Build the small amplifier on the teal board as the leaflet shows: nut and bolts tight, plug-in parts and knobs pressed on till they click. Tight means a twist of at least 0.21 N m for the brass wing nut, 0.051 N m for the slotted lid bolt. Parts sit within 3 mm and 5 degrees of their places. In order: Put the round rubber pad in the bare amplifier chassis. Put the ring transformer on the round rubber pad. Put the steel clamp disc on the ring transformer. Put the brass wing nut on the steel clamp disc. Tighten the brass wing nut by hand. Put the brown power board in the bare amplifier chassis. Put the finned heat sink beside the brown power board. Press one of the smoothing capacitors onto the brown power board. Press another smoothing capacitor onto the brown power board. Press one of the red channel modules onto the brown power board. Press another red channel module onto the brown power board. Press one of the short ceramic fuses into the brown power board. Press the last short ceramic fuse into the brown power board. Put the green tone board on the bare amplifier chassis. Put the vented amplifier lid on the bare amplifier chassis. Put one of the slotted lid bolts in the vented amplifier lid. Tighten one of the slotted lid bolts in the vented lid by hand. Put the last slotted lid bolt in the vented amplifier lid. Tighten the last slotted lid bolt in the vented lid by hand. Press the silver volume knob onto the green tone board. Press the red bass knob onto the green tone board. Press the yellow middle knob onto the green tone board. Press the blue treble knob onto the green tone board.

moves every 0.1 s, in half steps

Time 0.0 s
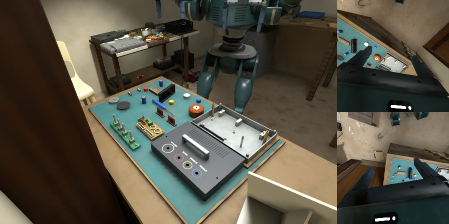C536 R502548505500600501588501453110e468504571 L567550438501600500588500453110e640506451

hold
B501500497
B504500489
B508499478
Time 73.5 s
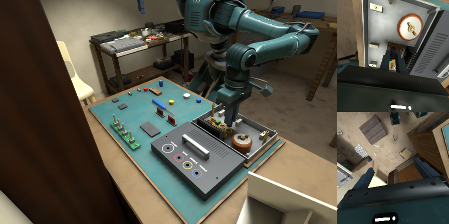C536 R461548565500600501525501403110e485505634 L548607374500600500422500438016e610555416

L500528500
hold
hold
L500500500
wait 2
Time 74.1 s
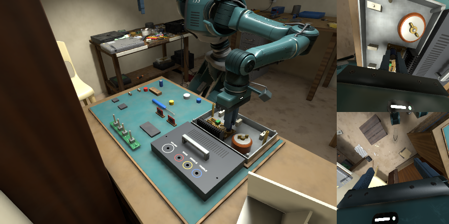C536 R461548565500600501525501403110e485505634 L548610374500600500422500438016e610555416

L498504500
L498508498
L498510498
L500510500
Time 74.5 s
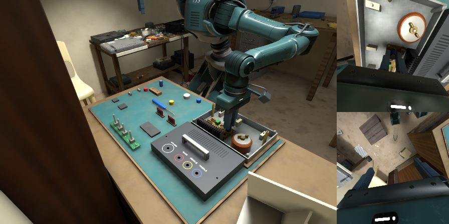C536 R461548565500600501525501403110e485505634 L548611374500600500422500438016e610555416

L500506500
L500506500
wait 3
L500510500
L500512500
L500516500
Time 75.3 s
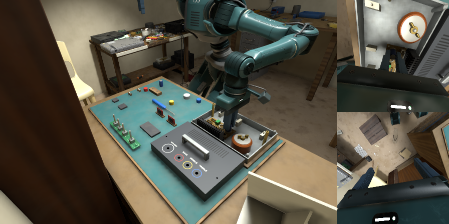C536 R461548565500600501525500403110e485505634 L548612374500600500422499438016e610555416

L500520500
hold
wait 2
L500510500
L500504500500500500510
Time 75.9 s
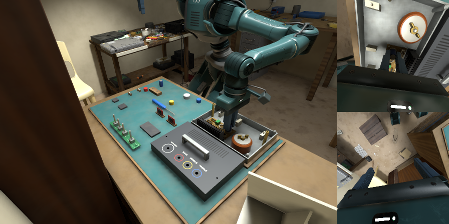C536 R461548565500600501525501403110e485505634 L548612374500600500422500438016e610555416

L500502500500500500509
hold
hold
hold
hold
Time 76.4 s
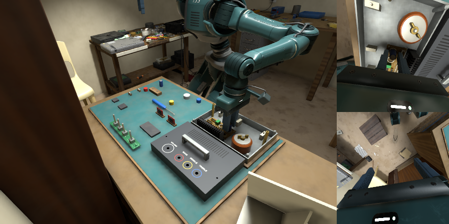C536 R461548565500600501525501403110e485505634 L548612374500600500422500438025e610555416

L500472500e498506500
L496444504500500500505
L481436527500506500500
L464450555500512500500
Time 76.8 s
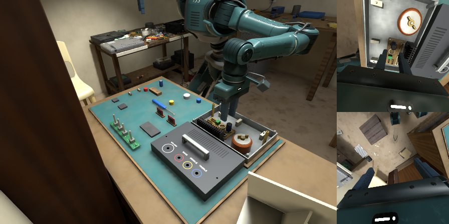C536 R461548565500600501525501403110e485505634 L545602377500600500420500440030e610555416

L446472578500520498500e488498490
L433490598500524500500e482498485
L429500606500526500500e475492479
L427502608502526500500e463486471
